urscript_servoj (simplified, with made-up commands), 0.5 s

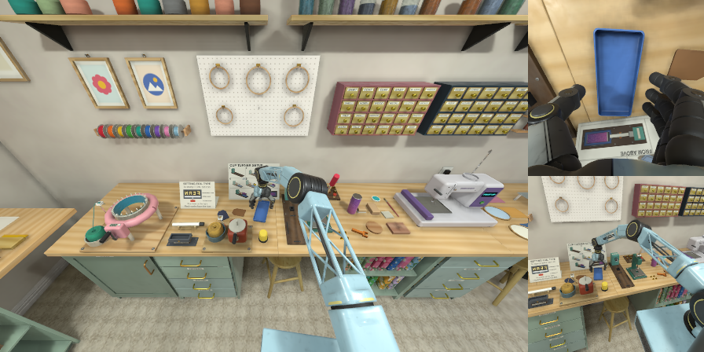R joints -11 74 24 50 -26 60 -54, 902 328 69, 0 2 -100, 8 100 2, 106, tips 0 -66 176, 30 64 178, 0 64 178, -30 64 178. Torso joints 599. Base. Camera 27 214 966, 80 9 -59, 12 -99 0
servoj([-0.2007, 1.2895, 0.4160, 0.8719, -0.4452, 1.0442, -0.9348])
rq_move(77)
set_thumb([0.000, -0.066, 0.176])
set_index([0.030, 0.064, 0.178])
set_middle([0.000, 0.064, 0.178])
set_ring([-0.030, 0.064, 0.178])
set_torso([0.599])
set_base([0.000, 0.000, 0.0000])

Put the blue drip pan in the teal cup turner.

servoj([-0.2046, 1.3404, 0.4121, 0.8532, -0.4471, 1.0080, -0.9475])
rq_move(101)
set_thumb([0.000, -0.054, 0.176])
set_index([0.030, 0.055, 0.178])
set_middle([0.000, 0.055, 0.178])
set_ring([-0.030, 0.055, 0.178])
set_base([0.000, 0.000, -0.0001])
